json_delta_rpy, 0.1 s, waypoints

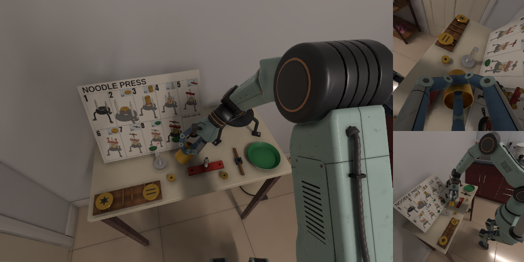R 409 254 85, -33 67 -67, 94 27 -19, 0, tips 0 -9 140, 6 1 139, -8 4 141. Base. Camera 50 210 653, 62 0 -78, 0 -100 0

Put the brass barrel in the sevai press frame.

{"arm": {"position": {"x": 0.5, "y": -1.0, "z": 3.9}, "rotation": {"roll": -6.5, "pitch": -2.5, "yaw": -0.4}, "thumb": {"thumb_x": 0.0, "thumb_y": 11.0, "thumb_z": -6.0}, "index": {"index_x": -15.1, "index_y": -6.0, "index_z": -11.0}, "middle": {"middle_x": 18.7, "middle_y": -9.7, "middle_z": -14.0}}, "base": {"forward": 0.5, "left": 0.2, "turn_left": 0.0}}
